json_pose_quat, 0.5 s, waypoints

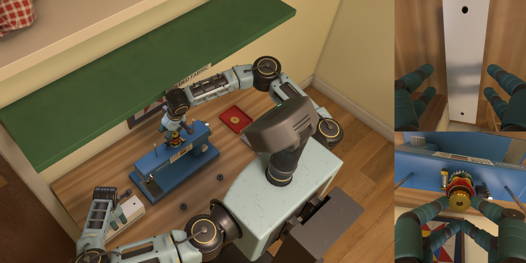R 521 5 253, 23 1 -97, -15 99 -3, 23, tips 18 -20 131, 19 19 131, -19 6 126, -19 -6 127. L 447 348 104, 16 0 -99, -99 0 -16, 72, tips 19 44 131, 19 -44 131, -19 -44 131, -19 44 131. Base. Camera -141 444 1349, 44 -38 -81, -65 -76 0
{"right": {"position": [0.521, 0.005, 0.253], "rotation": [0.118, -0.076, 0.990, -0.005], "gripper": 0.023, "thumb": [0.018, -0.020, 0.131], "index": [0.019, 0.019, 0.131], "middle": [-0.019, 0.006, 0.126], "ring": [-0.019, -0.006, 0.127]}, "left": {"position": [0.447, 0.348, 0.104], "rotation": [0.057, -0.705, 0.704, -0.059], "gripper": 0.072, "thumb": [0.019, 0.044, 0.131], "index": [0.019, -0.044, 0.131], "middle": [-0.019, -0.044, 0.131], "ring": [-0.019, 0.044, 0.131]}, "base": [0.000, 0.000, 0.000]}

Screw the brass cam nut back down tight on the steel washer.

{"right": {"position": [0.510, -0.014, 0.250], "rotation": [0.101, 0.551, 0.828, 0.019], "gripper": 0.008, "thumb": [0.019, -0.007, 0.127], "index": [0.019, 0.000, 0.123], "middle": [-0.019, 0.002, 0.124], "ring": [-0.019, -0.002, 0.125]}, "left": {"thumb": [0.018, 0.044, 0.131], "index": [0.019, -0.045, 0.131]}}
